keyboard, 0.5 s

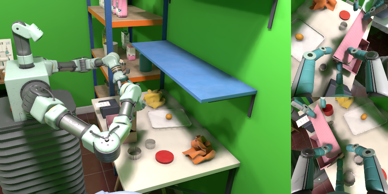R -47 644 1144, 5 74 67, 72 44 -54, 44, tips 0 -30 147, 24 14 146, -27 17 147. L -99 645 1319, 40 74 -54, -32 -44 -84, 47, tips 0 31 147, 26 -15 147, -29 -17 147. Base. Camera 846, 1 44 90, 100 -1 0

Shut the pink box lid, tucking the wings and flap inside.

R> d1 z2 middle 0 -1 0 L> x4 middle 1 1 0
